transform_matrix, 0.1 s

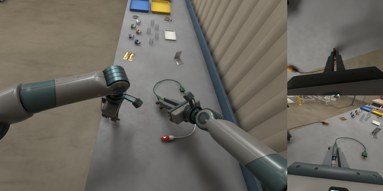R 740 -401 55, 67 44 -60, 57 -82 4, 19. L 648 -178 38, 4 10 -99, -97 23 -2, 9. Camera 342 -268 626, 60 -5 -80, 3 -100 8
right matrix: 0.474 0.573 0.668 0.740 0.368 -0.819 0.441 -0.401 0.800 0.036 -0.599 0.055; gripper: 0.019
left matrix: -0.224 -0.974 0.043 0.648 -0.969 0.227 0.097 -0.178 -0.104 -0.020 -0.994 0.038; gripper: 0.009

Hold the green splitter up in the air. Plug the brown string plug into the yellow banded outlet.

right matrix: 0.455 0.579 0.676 0.731 0.395 -0.812 0.430 -0.379 0.798 0.072 -0.599 0.058; gripper: 0.000
left matrix: -0.026 -0.999 0.027 0.635 -0.997 0.028 0.069 -0.183 -0.070 -0.025 -0.997 0.038; gripper: 0.000
